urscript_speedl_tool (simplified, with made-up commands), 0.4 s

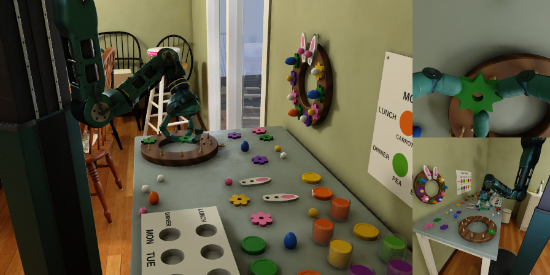R -73 436 1075, 0 100 0, -67 0 75, 40, tips 0 -31 137, 23 13 136, -23 13 136. Base. Camera 521, -1 37 93, 100 2 0

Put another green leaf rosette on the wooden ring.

speedl(in_tool([-0.010, 0.072, 0.023, 0.00, 0.01, -0.36]), a=5)
rq_move(212)
set_thumb([0.000, 0.000, 0.000])
set_index([0.000, 0.000, 0.000])
set_middle([0.002, 0.000, -0.002])
set_base([0.000, 0.000, 0.000])
